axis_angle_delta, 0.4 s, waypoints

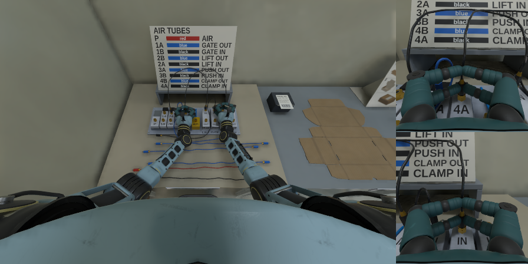R 639 -150 98, 100 0 1, 0 -100 0, 0, tips 19 -6 108, 19 6 108, -19 9 109, -19 -9 110. L 615 74 97, 100 0 1, 0 -100 0, 0, tips 19 6 108, 19 -6 108, -19 -9 110, -19 9 110. Base. Head 0 60. Camera 110 1 682, 50 0 -87, 0 -100 0

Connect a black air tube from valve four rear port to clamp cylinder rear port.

right position: -0.1 0.0 -0.1; rotation: 0.01 1.00 0.09 0.8; gripper: 1.3; thumb: 0.0 -1.1 0.1; index: 0.0 1.2 0.1; middle: 0.0 0.8 -0.1; ring: 0.0 -0.8 -0.1
left position: -0.1 0.0 0.0; rotation: 0.09 0.99 -0.06 0.7; gripper: 1.3; thumb: 0.0 1.1 0.1; index: 0.0 -1.2 0.1; middle: 0.0 -0.8 -0.1; ring: 0.0 0.8 -0.1
base: 0.0 0.0 0.0
head: -0.2 0.0
